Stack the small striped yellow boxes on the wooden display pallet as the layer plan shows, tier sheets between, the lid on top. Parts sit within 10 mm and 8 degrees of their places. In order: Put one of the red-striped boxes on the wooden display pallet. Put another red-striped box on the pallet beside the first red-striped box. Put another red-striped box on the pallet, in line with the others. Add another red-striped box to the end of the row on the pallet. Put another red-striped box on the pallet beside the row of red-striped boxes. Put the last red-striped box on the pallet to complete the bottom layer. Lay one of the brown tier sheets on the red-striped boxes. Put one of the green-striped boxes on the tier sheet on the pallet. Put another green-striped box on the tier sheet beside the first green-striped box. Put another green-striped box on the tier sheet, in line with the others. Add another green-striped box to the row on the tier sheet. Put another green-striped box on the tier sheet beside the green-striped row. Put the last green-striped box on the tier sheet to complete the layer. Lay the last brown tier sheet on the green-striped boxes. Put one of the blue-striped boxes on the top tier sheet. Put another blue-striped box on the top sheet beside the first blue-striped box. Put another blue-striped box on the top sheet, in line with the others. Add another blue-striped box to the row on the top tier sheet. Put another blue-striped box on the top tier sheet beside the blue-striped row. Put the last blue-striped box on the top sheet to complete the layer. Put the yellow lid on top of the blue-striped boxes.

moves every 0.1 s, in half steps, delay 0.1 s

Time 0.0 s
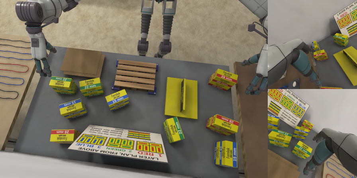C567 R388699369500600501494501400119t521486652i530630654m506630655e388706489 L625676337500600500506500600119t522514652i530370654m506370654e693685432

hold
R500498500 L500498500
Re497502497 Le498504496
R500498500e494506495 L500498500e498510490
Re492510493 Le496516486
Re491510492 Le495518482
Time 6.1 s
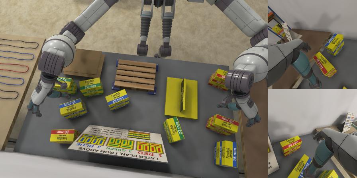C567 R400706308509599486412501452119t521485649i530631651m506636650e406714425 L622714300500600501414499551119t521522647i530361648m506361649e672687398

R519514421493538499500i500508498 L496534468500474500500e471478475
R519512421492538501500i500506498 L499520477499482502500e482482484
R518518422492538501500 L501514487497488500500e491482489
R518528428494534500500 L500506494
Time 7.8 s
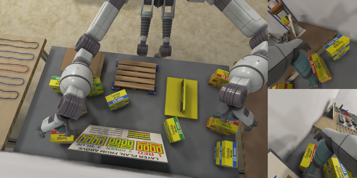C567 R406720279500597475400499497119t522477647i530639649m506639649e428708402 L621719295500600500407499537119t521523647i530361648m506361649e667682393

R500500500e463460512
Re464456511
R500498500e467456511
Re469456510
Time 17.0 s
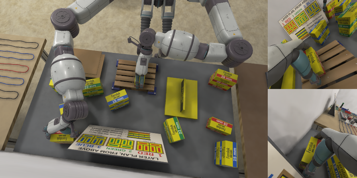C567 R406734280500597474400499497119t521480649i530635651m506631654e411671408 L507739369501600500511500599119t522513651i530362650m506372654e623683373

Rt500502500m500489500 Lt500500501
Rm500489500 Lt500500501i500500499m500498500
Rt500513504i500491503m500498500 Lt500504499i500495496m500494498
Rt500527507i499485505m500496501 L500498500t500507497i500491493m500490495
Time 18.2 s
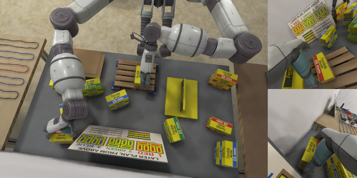C567 R406730280500597475400499496119t521487652i530634652m506625655e410669408 L516723362501600500500500600119t522523646i530357646m506361649e631673375

R512392511500496500500e489452512 L593502443500470500500t500500501i500503502e570504524
R514390515501494498500e488454514 L597508438500468500500t499499500i500503502e565506526
R511386515501494498500e490452515 L598510437500468500500e561506527
R511390518500492500500e491454516 L597512438498468499500e561504527
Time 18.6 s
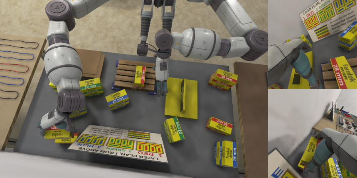C567 R408711282501597474400499493119t521487652i530634652m506625655e408662410 L533723351500600501481499598119t521523647i530361648m506361649e642674379

R521400524500488500500t501530505e486458522 L597510438498470499500e560504529
R531418535500484500500e476466530 L597510438498470499500e553504528
R541444550503478500500 L597510438500468500500e550504528
R551470561501474498500 L595510437498468499500e546502527
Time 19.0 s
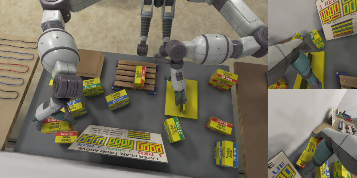C567 R415691289503597475402499482119t521487652i530633652m506625655e403652418 L556726337500600501457499590119t521522647i530361648m506361649e657675386

R560498571501468498500 L596510436498468499500e541504526
R568514581501464498500 L597510438498468499500e536504523
R572524585501462498500 L597510438498468499500e534502522
R574526586501462498500 L597510438498470499500e528502519
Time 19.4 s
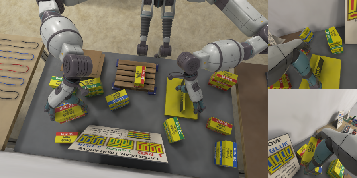C567 R428692305509597476409498459119t521486652i530633652m506625655e393654431 L576728324500600501438499578119t521522647i530362648m506361649e665676391

R574528586501462498500t501530505i499475506 L597512438498470499500e521506516
R574526586503462497500 L597514438498468499500e519502514
R572528585503460497500 L597514438498468499500
R573528583503460497500 L595512437498468499500
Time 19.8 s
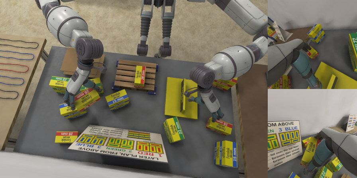C567 R442697321514597479421499439119t521486652i530632652m506625655e387656440 L594730313500600501424499565119t521522647i530362648m506361649e668677394

R574528586503462497500 L594514439498470499500
R575528584501462498500e478512547 L588514442498472499500e502502501
R575528584501462498500e480510544 L576512450498476499500e498498499
R575526584501460498500e484510539 L560508459498480499500e494498495
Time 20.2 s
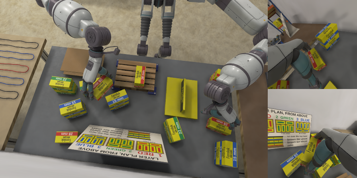C567 R459703340520597485443499418119t521486652i530632652m506624655e381660452 L615733299499600501411499545119t521522647i530361648m506361649e669678395

R572528585503460497500e484512536 L541506472498486499500
R571532583503462497500e489514533 L523502483498492499500
R569540579503464497500e489512528 L509500492
R566548574501466498500
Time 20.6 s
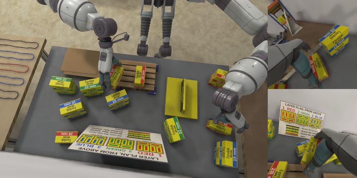C567 R474710358523597491466499406119t521486652i530632652m506624655e378663459 L621734295500600501408499539119t521522647i530362648m506361649e669678394

R556560563501470498500
R549570554501476498500
R535572542501482498500
R526564531501486498500
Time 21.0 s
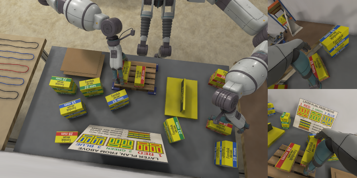C567 R484721368524597495482499402119t521486652i530632652m506624655e377666460 L621734295500600500408500539119t521522647i530362648m506361649e669678394

R517544517501490498500
R511528512
R506512505501498498500
hold
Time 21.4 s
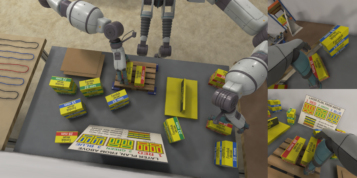C567 R487730372525597497488500401119t521486652i530632652m506624655e377670461 L621734295500600500408500539119t521522647i530362648m506361649e669678394

hold
Rt501529505
R500500500
R502504501 L500506500500498500500
R503510503498500499500 L500516500
R510520501e505504491 L500532500
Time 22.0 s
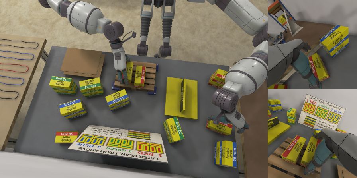C567 R487730372525597498488500401119t521486651i530632652m506624655e377671461 L621735295500600500408500538119t521522647i530362648m506361649e668679394

R516528500498502499500e507506483 L502544501499500502500
R521530500e507506477 L500550500
R520528499e507510477 L502554501
R513518498e506508484 L499538502
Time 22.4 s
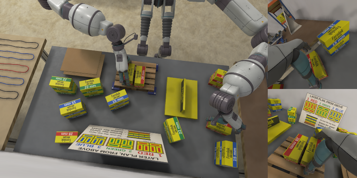C567 R491736373526596497488500401119t521486651i530632652m506624655e378672456 L621744295499600500408500538119t521522647i530362648m506361649e668683394

R503510500e501504496 L499524502
R499502502498500499500e502500501 L500508500
hold
R500498500 L500500500
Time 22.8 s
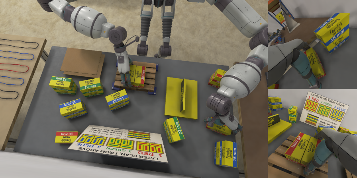C567 R492738372526596496488499401119t521486651i530632652m506624655e379673456 L621749295499600500408500538119t521522647i530362648m506361649e668684394

hold
R500502500t501521505i499482505m500492501 Li500502501m500502501
R500502500t500507502i500494502m500497500 L500502500t500496502i500505503m500505503
R500502500t500501500i500499500m500501500 L500504500t500493505i500508505m500508505
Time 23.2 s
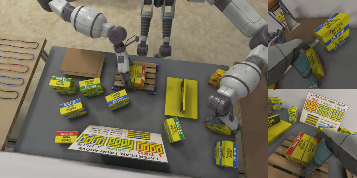C567 R492739372526596496488499401119t521484651i530632652m506624655e379673456 L620749295499600500408500538119t521522647i530363649m506362650e668684394

Rt500502501i500500499 L500506500t500490505i500510505m500510504
Rt500502501m500501500 L500506500t500489504i500501500m500511502
R500500500t500501501i500501500 Lt501497500m500511500
Rt500501500i500503499m500502500 Lm500510500
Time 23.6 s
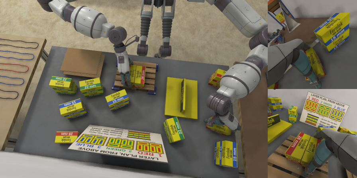C567 R492739372527596496488499401119t521482650i530634651m505627655e379673456 L620749295500600499408500538119t521520649i530364651m506373654e668684394

Rt501497498i500506496m500507498 Lt500488504i500511504m500503501
R500498500t501493496i500510493m500512495 Lt500474507i499517506m500505502
R498486499t500491495i500508494m500510495 Lt500463507i499521505m500509501
R498468496t500497498i500503498m500505497 Li499523506
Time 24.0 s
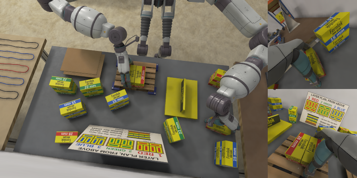C567 R492738372527596496488499401119t522477647i530643646m505637651e378673456 L620749295499600500408500538119t521517650i530365652m506376655e668684394

R497444492500502500500t500501500i500499501 L503506500t501466506i499525506
R491426486501506498500i500497502 L503504500i499522505m500511500
R477424475501512498500i500497502e499470504 L497494503
R463432460500518497500t500501500i500497502e496474507 L491482508500504500500
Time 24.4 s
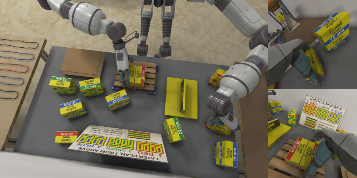C567 R490728371527596495486499401119t522476646i530643646m505640650e378670457 L620749295499600500408500538119t520515651i530368652m506376655e668684394

R447446443498524496500i500497502e502482504 L477458517500510500500
R435460432500530494500e499492502 L465438528500514500500
R427466425498534496500e502488494 L447422539500520500500
R424474426498536496500 L434434551501526498500
